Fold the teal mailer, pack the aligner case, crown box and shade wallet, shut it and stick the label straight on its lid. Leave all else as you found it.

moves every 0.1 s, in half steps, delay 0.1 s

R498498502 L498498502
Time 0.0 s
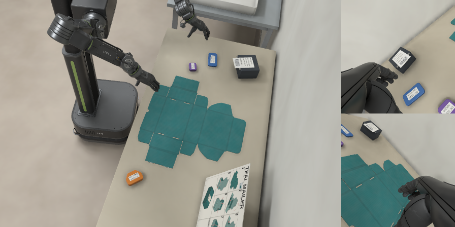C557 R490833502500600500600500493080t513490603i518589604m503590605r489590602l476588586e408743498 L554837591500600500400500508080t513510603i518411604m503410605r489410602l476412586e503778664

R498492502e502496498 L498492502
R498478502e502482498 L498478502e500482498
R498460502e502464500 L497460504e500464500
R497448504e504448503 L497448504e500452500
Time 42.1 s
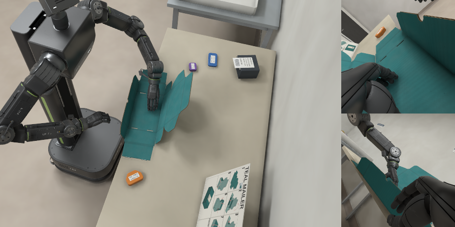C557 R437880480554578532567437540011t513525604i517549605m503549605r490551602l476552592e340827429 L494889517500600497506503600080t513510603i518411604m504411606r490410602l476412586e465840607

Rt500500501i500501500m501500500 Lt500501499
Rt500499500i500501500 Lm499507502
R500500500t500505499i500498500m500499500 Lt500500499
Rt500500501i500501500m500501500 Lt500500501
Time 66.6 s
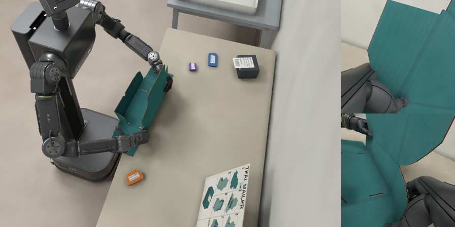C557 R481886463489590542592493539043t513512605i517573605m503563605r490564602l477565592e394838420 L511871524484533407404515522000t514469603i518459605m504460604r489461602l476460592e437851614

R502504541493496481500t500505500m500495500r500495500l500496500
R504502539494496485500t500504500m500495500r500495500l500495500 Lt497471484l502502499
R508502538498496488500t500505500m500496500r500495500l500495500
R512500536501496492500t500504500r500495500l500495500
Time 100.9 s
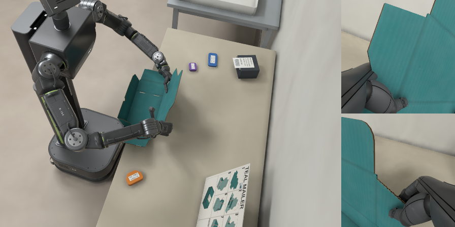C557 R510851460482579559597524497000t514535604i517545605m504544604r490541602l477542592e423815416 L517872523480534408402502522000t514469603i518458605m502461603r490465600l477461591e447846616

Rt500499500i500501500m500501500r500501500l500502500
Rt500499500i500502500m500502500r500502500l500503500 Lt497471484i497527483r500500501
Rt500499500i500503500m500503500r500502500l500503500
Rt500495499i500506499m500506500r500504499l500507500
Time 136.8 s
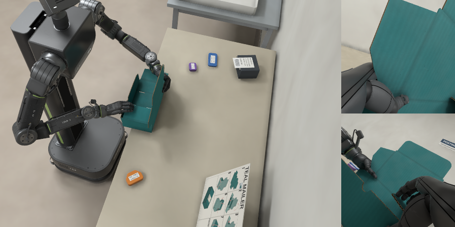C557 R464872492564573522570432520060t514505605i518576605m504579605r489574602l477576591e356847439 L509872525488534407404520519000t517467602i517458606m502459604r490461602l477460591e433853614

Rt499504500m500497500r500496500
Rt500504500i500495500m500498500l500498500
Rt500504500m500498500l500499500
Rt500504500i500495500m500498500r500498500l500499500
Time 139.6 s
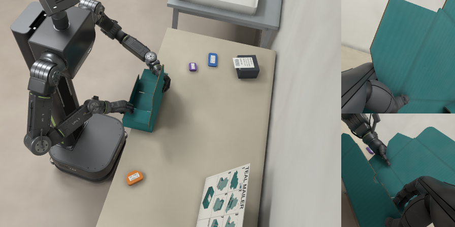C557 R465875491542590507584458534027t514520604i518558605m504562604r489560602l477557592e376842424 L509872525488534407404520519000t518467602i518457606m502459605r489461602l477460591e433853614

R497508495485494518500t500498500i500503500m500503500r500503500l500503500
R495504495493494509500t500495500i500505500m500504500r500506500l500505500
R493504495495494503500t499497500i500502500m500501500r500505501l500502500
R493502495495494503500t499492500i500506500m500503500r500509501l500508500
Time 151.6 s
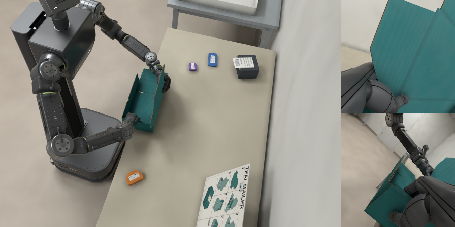C557 R470881477505597525519474595006t513531602i516549604m504551604r490551601l477553591e407819410 L509872525488534407404519519000t518466602i518457606m503459604r490460601l477460591e433853614

R502498500536502491500t502528484r500496499
R502498502527502494500t502526485l500496499
Ri499488495
Rm500498499
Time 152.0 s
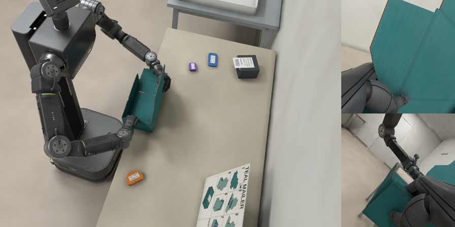C557 R470880477508591541517458589005t513531602i518548604m504550603r490550601l477555592e403823411 L509872525488534407404519519000t518466602i518457606m503459604r490460601l477460591e433853614

hold
Ri500488495
hold
Rr500496499
Rm500499499
R501498504498502500500i500489495r500496498
R501500504488502502500t501527486m500499500r500495498
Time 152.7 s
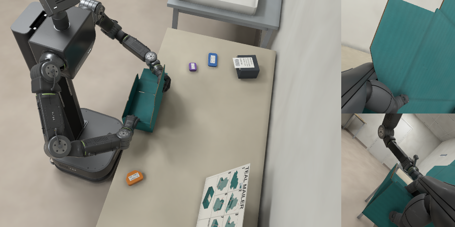C557 R470880477508591541517458589005t513531602i517548604m504550603r489550602l477555591e402824411 L509872525488534407404519519000t518466602i518457606m503459604r490460601l477460591e433853614

R501500506477502504500
R503500509473502506500i499489496r501496498e526470492
R503500509469502505500m500498499r501495498
R503500509467502507500
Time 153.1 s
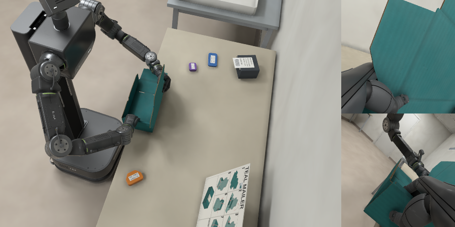C557 R470881477506595529518470594004t513532602i518549604m504550604r490550601l477553591e405821410 L509872525488534407404519519000t518466602i518457606m503459604r490460601l477460591e433853614

R503502509465502507500i499488495
R503502509465502507500l501497500
R503502509465502507500
R503502509464502509500t501527485
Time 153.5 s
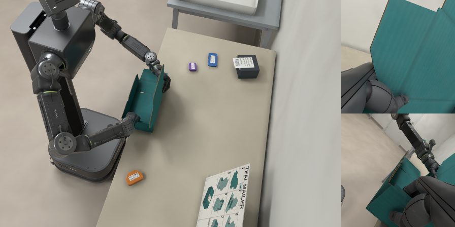C557 R470881477502599511519489598004t513532602i517548604m504550603r490549601l477551591e410816410 L509872525488534407404519519000t518466602i518457606m503459604r490460601l477460591e433853614

R503504509470500507500t501530484i500485494m500495500l500498500
R503508507
R503512505489500502500i499487495
R502514502t501532482i496489496m500497499
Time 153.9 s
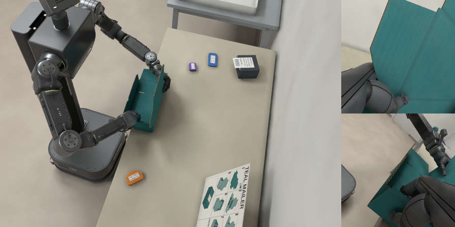C557 R470881477499600496519504598004t514531603i521547604m504548604r490548601l478549591e415814411 L509872525488534407404519519000t518466602i518457606m503459604r490460601l477460591e433852614

R500516502i496490496
R502514502498500500500i497489495
R502514502t500517493i500494498m500498500r500498499
Rt501500500i501499500m500499500r500499500
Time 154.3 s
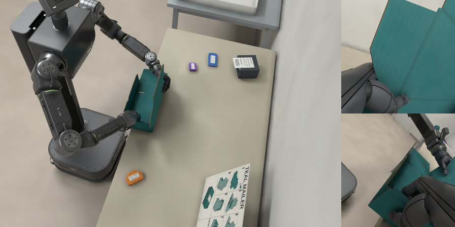C557 R470882477499600495520505598004t513531603i518547604m503548604r490548601l478549591e415814411 L509872525488534407404520519000t518466602i518457606m503459604r490460602l477460591e433853614

Rt500499500i502501500m500501500r500501500l500501500
Rt500499500i501502500m500502500r500502500l500502500
Rm500502500
Lt499475486r500500501
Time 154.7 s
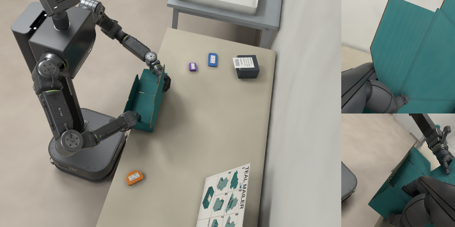C557 R471884478499600495519505598009t513528604i520549604m503550605r490549600l478550591e416815412 L509872525488534407404519519000t518466602i518457606m503459604r490460601l477460591e433853614

hold
Ri500499500r500499500
R500494500t500499499i500501500m500502500r500502500l500503500 Lr501505497
R500484500
R498464500t500494499i500506500m500506500r500506501l500508500
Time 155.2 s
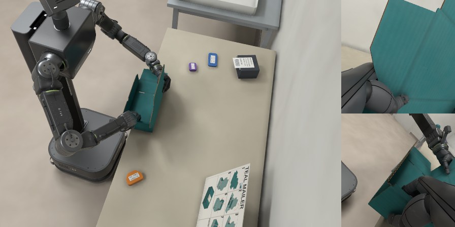C557 R471883478499600495520505598010t513527603i520549604m503551605r490550600l478551591e416815412 L509872525488534407404519519000t518466602i518457606m503459604r490460602l477460591e433852614

R498444500t500494501i499506501r500506501
R498426500t500493502i499508501m500507501r500507501l499507500 Li497522489r500503499
R498416500t499495502i499507501m500506501r500506501l499506500
R500424500i499505500e500464488
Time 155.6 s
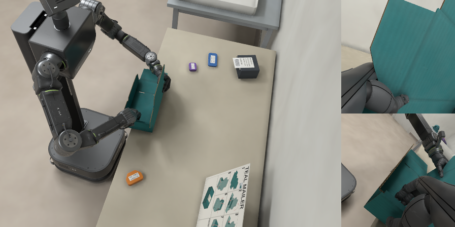C557 R471876478499600495520505598022t513521604i519556605m503557605r490557601l478559591e415812410 L509872525488534407404519519000t518466602i518457606m503459604r490461602l477460591e433853614

R498452500t500498500m500502500r500503500
hold
Rr500501500
hold
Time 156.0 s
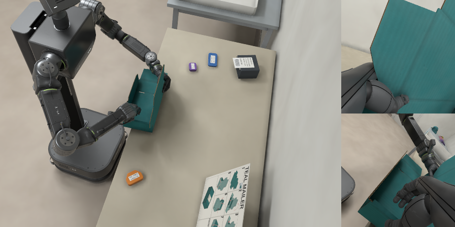C557 R471866478499600495520505598030t513518604i518561605m503561605r490561602l477563591e415807408 L509872525488534407404519519000t518466602i518457606m503459604r489461602l477460591e433852614

hold
L499502496
L501500496t498480491i498517492m502508495
L501498496t499493498i499506498m501503499r500501500
Lt500500499i500499500m500499500r500499500l500499500
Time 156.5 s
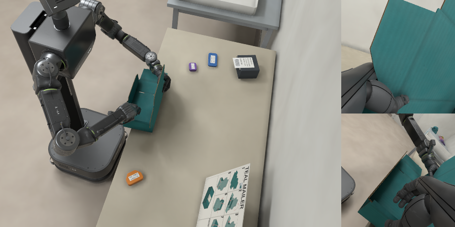C557 R471866478499600495520505598030t513518604i518561605m503561605r490562602l477563591e415807408 L509872525488534407404519520000t518467603i518457606m502460604r489461602l477460591e433852614

Lt500500499i500498500m500498500r500498500l500498500
Lt500501499i500498500m500498499r500497500l500497500
Lt500501500i500495501m500497500r500497500l500497500
Lt499505500i500492500m500492500r500493500l499493500
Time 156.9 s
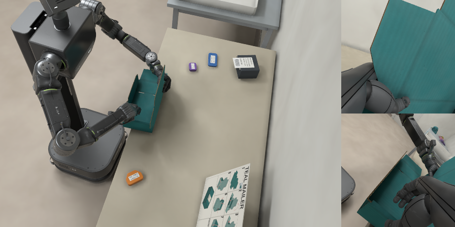C557 R471866477499600495520505598030t513518604i518561605m503561605r490562602l477563591e415807408 L509872525487534407404519520000t518470603i518457606m502458604r489460602l477459591e434852614

Lt497513501i500483499m500487501r499484500l500486501
Lt496514501m501487501r500486500l499485501
Lt496508501m501490501r501491500
Lt497501501i500497500r501494500l500492500
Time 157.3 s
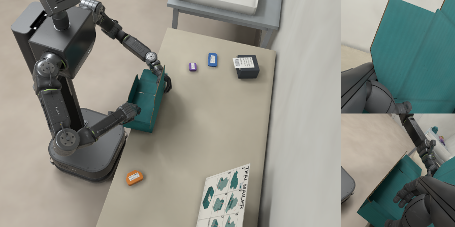C557 R471866477499600495520505598030t513518604i518561605m503561605r490562602l477563591e415807408 L509872525487534407404519520023t516480604i517443605m502446605r489446602l477446592e434852614

hold
R499496494502502500500t500497500i500503500m500503500r500503500l500503500 L499498504t499501500i500498500m500496500r500494500l501495500
R504488460512512504500t500491500i500509500m500509500r500508500l500508500 L502488527t500503500i500497500m500496500r500495500l500496500
R509480418521522509500t500486500i500514500m500514500r500513500l501510500 L506478554
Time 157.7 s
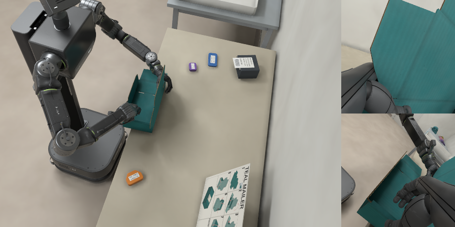C557 R471866477499600495520505598032t513517604i518561605m503562605r490562602l477564591e415807408 L509872525487534407404519520029t513482604i517440605m503440605r489440602l477438592e433852614

R516492387528530513500t500483500i500517500m500517500r500516500l500512499 L507472570
R522510374532534513500t500483500i500516500m500516500r500514500l500512497 L509470574
R527530381533538511500r500510500 L507472572
R533538392531540511500r500506500l500506497 L505476572500502498500t500503500i500497500m500497500r500498500l500497500e490478537
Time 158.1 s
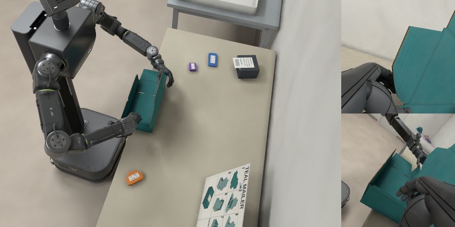C557 R473865463493599509533494594069t513499605i518581606m503580606r489579602l477579590e406806405 L511868534488534407404519520035t513485604i517437605m503437605r489436602l476435592e432849619

R538538413529540511500 L490488573507510491500t500508500i500492500m500492500r500492500l500492500
R541532430528540513500 L472502575517520484500t500513500i500487500m500487500r500487500l501488499
R545520448526542512500e517520511 L456510564522528477500t500517500i500484500m500484500r500485500l500487497
R549508461526542514500 L446514548526532476500t500518499i500486500m500482500r500485500l500488495
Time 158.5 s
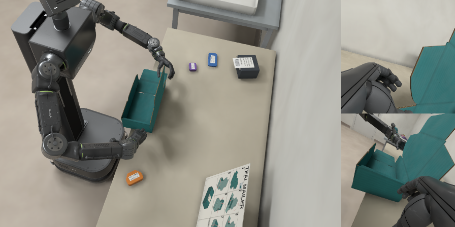C557 R479871448490595528554481582079t513493604i518585605m503585606r489585602l477582589e403811406 L510866546485538409405521524049t513491605i518430605m503430605r489429602l476427592e429846625

R555494472524542516500 L439514525526534474500t500514499i500487499m500486500r500487500l500491496
R560484481524542518500 L438512508526534474500i500492499r500491500l500493497
R560472489524542518500 L438512492526534474500
R562464494521542520500 L440512480528534474500
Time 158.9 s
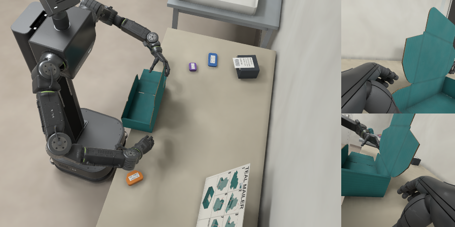C557 R487871443490589544573476564079t513493604i518585605m503585606r489585602l477582589e407813407 L501869552476553419415529544080t513510603i518412605m503411605r489412602l477415587e426842630

R561458496519542519500 L444512469528534474500
R559452497517544521500 L450512460528534474500
R557448499517544523500 L459510453526534474500
R553444500515544523500 L466512448527534472500
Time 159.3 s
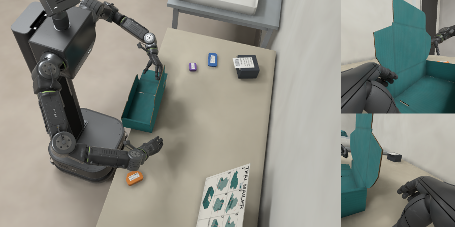C557 R498864442493582556588479542079t513493604i518585605m503585606r489585602l477582589e411812409 L491872548471569433430532563080t513511603i518411604m503410605r489410602l477414587e428838633

R548442504514544525500e515462494 L470514445527532472500
R542442505512544524500e511456492 L477514442529532472500
R531442507510544524500e504448488 L483516441528532474500
R523446510507542521500e500448488 L489516440528532474500
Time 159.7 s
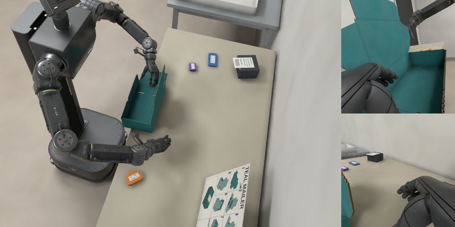C557 R506855442496577564598490518079t513493604i518585605m503585606r489585602l477582589e414807408 L486874540472582451448530580080t513511603i518411604m503410605r489410602l477414587e435838632

R513460510504530515500e502456490 L493518440527532472500
R505478507503518509500e501478496 L497518441527532472500
Re502490498 L501520443527532472500
R498496502 L503520444527530472500
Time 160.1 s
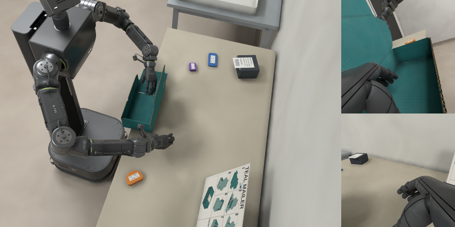C557 R510849444501575567600499499079t513493604i518585605m503585606r489585602l477582589e414800406 L485878530478592469468523592080t513511603i518411604m503410605r489410602l477414587e444841624

L506520446527530472500
L508520451527530472500
L511520455529532472500
L512520461526530474500
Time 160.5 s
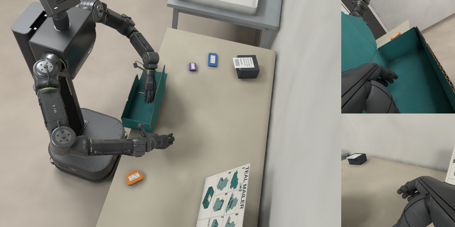C557 R510848444501574567600500498079t513493604i518585605m503585606r489585602l477582589e414799406 L487882522488598487487512598080t513511603i518411604m503410605r489410602l477414587e452845614

L508514475519522481500
L504508486510512487500
hold
hold
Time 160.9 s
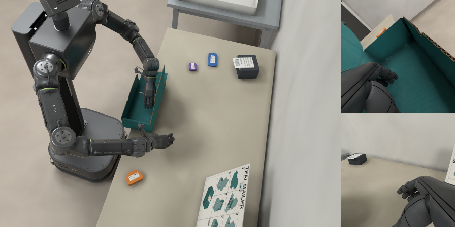C557 R510848444501574567600500498079t513493604i518585605m503585606r489585602l477582589e414799406 L489885517499600500501500600080t513511603i518411604m503410605r489410602l477414587e458846607

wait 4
R497498504
hold
hold
hold
R509498530514500500500 L496512501
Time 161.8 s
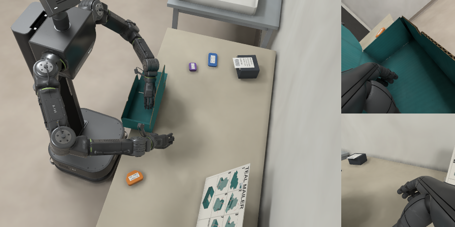C557 R509848444501574567600500498079t513493604i518585605m503585606r489585602l477582589e414799406 L489885517500600500502500600080t513511603i518411604m503410605r489410602l477414587e458846606

R520500556531500499500 L494522499
R528504577543500499500 L494530499
R524504581547500499500 L496528499
R491502559535500499500
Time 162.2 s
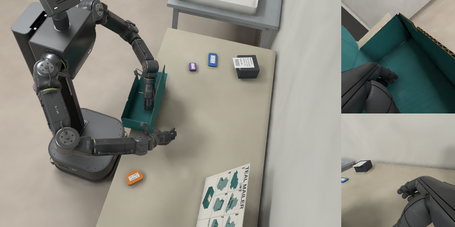C557 R513848453501563578600500498079t513493604i518585605m503585606r489585602l477582589e416804408 L488888517500600500502500600080t513511603i518411604m503410605r489410602l477414587e457847606

R452498535 L498512502
R426500519
R421502514e437490474
R428508517e447488479
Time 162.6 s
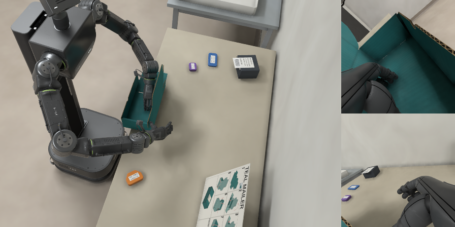C557 R506848459502554584600500498078t513494605i518585605m503585606r489585602l477582589e413808408 L488889517501600498502502600080t513511603i518411604m503411604r489410602l477414587e456847606

R438510521
R447512526t500497499
R455510531
R462508538t501495499 Lm500499502
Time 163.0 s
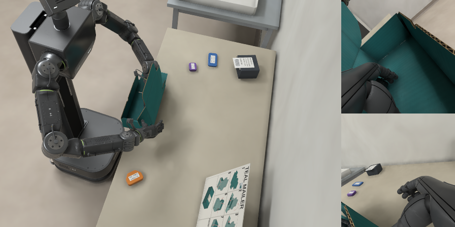C557 R496850462502553585600500498076t512497605i518585605m503585606r489585602l477583589e405807405 L489889517501600498502502600080t513511603i518411604m504411604r489410602l477414587e456847606

R471506544500500500500
R482500548500504500500t501494499
R494494552502506500500
R510488554502508500500 Lm498498501
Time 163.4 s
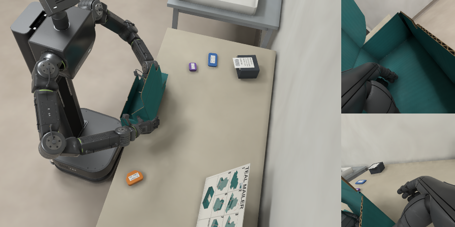C557 R492851469502554584600500497079t511493604i518585605m503585606r489585602l477583588e403806404 L488889517501600498502502600080t512511603i518411604m505411605r489410602l477414587e456847606

R520486554500508500500t502501500i500498500m500498500r500498500l499501500 Lt501499500m497498501
R523488546500508500500t502505502i499497501m500499500
R523490536t502513503i499493501m500496500r500496500l500499501
R518492529500506500500t502526503i499487502m500493500l500498501 Lm496498501
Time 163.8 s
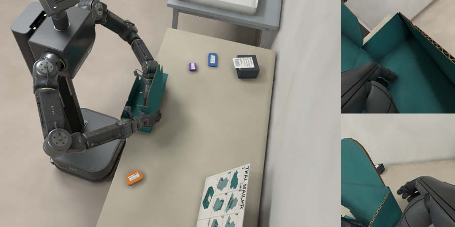C557 R495849477506553585600500493076t511494604i518583606m503584606r489584602l477584588e408802405 L488889517501600498502502600080t513510603i518411604m505410606r489410602l477414587e456847606

R517494523t502528501i500486501m500492500r500495500l500496502
R513496518498504500500t502514500i500494500m500497500 L500510502
R510500516498504500500t501499499i500501499r500496500l500497501 Lm496499500
R508500513500504500500t501494499i500496499m500495500r500495500l500495502
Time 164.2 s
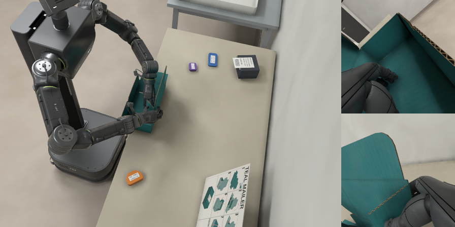C557 R497848480508553584600500491044t512517606i517570607m503577606r490578602l477580590e414797406 L488889517501600497502503600080t513510603i518411604m504410606r489410602l477414587e456847606

R504500513500504500500t501485499i500508499m500499500r500498500l500498501
R504500513t501494499i500505499m500498499r500497500l500497501
R504498511500504500500t501499499i500503499m500498499r500497500 Lt500499500
R505500509t501505500m500497500r500495500l500496500 Lt500498500
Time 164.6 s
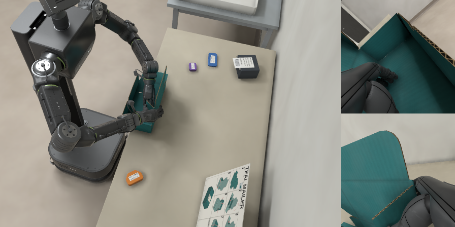C557 R498848482509553584599500489058t512505605i517575606m503575605r490575602l477576592e418793407 L488889517501600498502502600080t513510603i518411604m503410605r489410602l477413587e456847606

R503500509t501505500i500497500m500497500r500496500l500496500 Lt500497500
R503500507t501505500i500497500m500496500r500495500l500495500 Lm498501501
R503500507 Lt500497501
Rt501505499i500497500m500497500r500497500l500497500 Lm499502501
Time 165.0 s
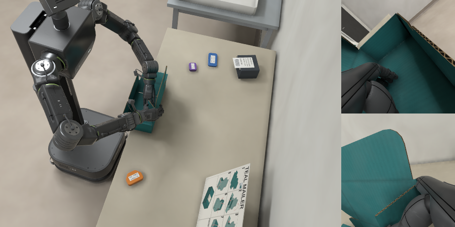C557 R499848483510553584599500488049t512509605i517572605m503570605r490569602l477570592e420791408 L488889517501600498502502600080t513508603i518411604m502409605r489410602l477413586e456847606

R503500505t501505499i500497500m500497500r500497500l500497500
R503500505t501506499i500496500m500496500r500496500l500496500
R503498505t501506500i500496500m500496500r500495500l500496500 Lt500498500m499503501
R503498505t501506500i500496500m500496500r500495500l500496500
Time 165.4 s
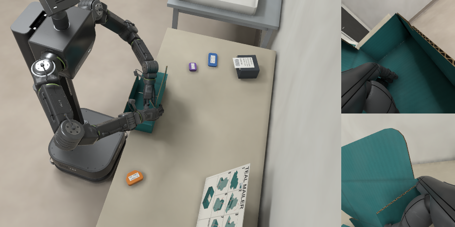C557 R499848484510553584599500488042t512512604i517568605m503566605r490565602l477566592e421791408 L488889517501600498502502600080t513508603i518411604m502409605r489410602l477413586e456847606

R503498505t501507500i500496500m500496500r500496500l500496500
R503500505t501507499i500496499m500496500r500496500l500496500 Lm500503502
Rt501507499i500496499m500496500r500496500l500496500
R501500504t501507499i500496500m500496500r500496500l500497500 Lm501504502
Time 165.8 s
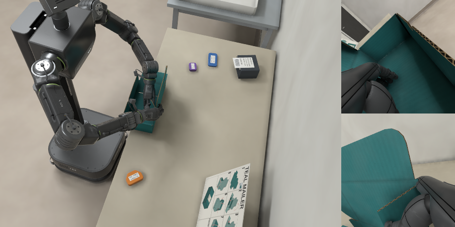C557 R500848484510553584599500488033t512517604i517563605m503561605r490559602l477561592e421791409 L488889517501600498502502600080t513508603i518411604m502409605r489410602l477413586e456847606

Rl500497500
Rt501506499i500497500m500497500r500498500l500497500
Rt501507499i500496500m500497500r500497500l500497500 Lm501504501
Rt500506499i500497499r500498500l500499500
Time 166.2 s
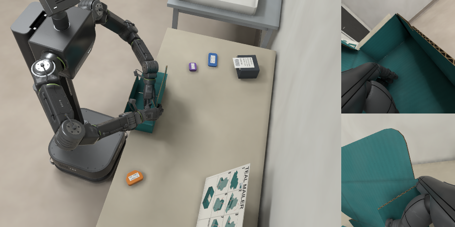C557 R500848484510552585599500487026t513520604i517559605m503558605r490557602l477557592e422791409 L489889517501600498502502600080t513507603i518411604m502410605r489410602l477413586e456847606

R500500500t500501500i501500500m500501500r500502500l500503500 Lt500499500m502504501
R496500497498498500500t500494501i501505500m500506500r500505500l500509500 Lm502504502
R491500491t500486501i500512500m500513500r500510500l500516500
R487500482498496500500t500493500i500505500m500506500r500507500l500507500
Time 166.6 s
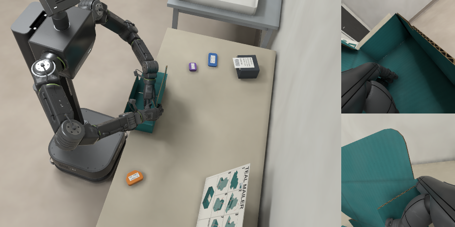C557 R500848484510553584599500488030t513518604i518561605m503561605r490559603l477562592e421791408 L489889517501600498502502600080t513507603i518411604m503409605r489410602l477413586e456847606

R482500473500494500500t500490500i500507500m500507500r500510499l500507500 Lm502505502
R482498463500492500500t500497500i500501500m500501500r500504499l500501500
R481500454500492500500t500492500i500507500m500507500r500508500l500507499e436558484
R484500447500492500500t500488499i500511500m500511500r500511500l500509498 Lm502506501
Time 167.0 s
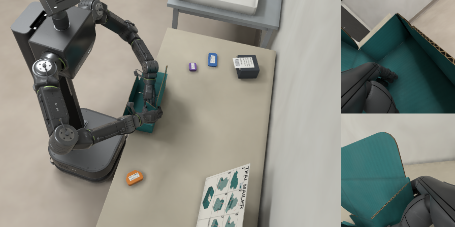C557 R497848479507553584600500491049t513507605i518569605m503569605r490569602l477571592e415797406 L489889517501600498501502600080t513507603i518411604m503409605r489410602l477413586e456847606

R490500446500492500500t500481498i500515500m500516500r500513500l499512496
R495498455500492500500t500486499r500511500l500509496 Lm502506501
R496498471t500496500i500506500r500507500
Rt500503501r500504500 Lm502506502
